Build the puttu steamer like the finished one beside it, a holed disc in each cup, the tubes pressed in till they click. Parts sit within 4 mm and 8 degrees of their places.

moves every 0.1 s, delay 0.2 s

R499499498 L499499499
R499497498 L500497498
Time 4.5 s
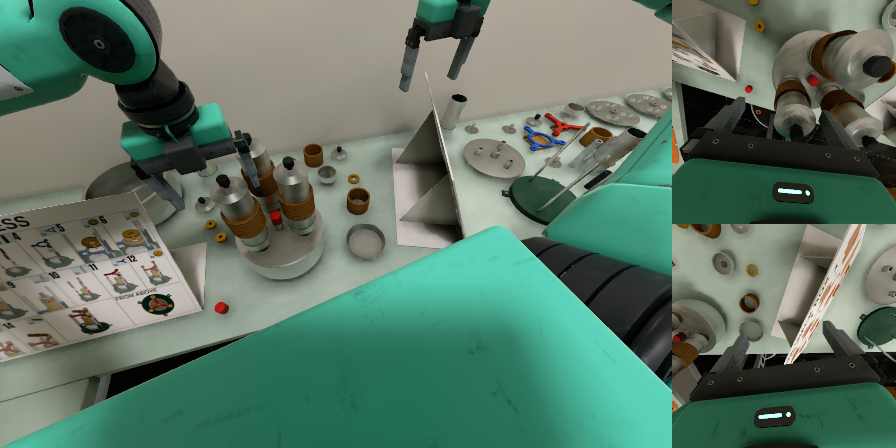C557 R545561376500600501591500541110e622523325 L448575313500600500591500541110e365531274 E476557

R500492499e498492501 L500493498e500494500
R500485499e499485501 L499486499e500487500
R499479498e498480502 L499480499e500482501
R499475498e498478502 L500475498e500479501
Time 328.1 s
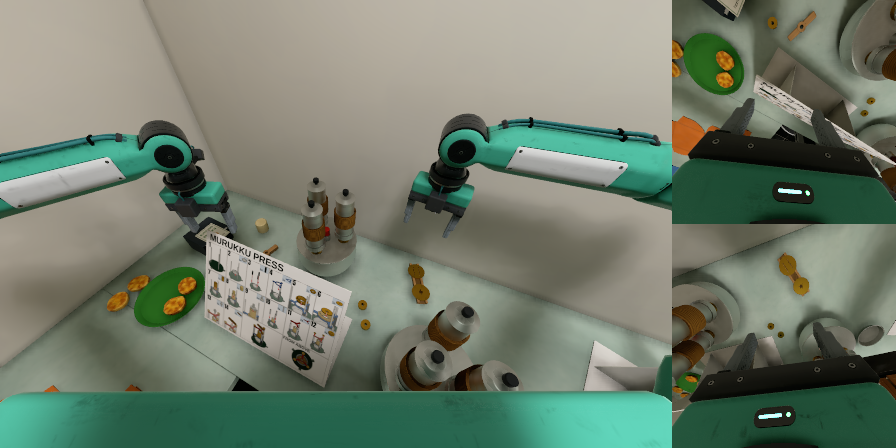C547 R551604343500600500586500448083e635548301 L422607343500600500600500498085e349552286 E500547

hold
hold
hold
hold
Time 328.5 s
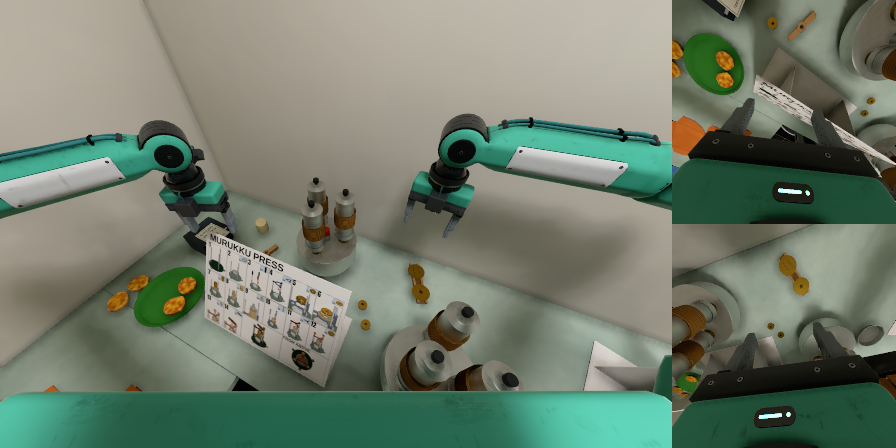C547 R551604343500600500586500448083e635548301 L422607343500600500600500498085e349552286 E500547

done
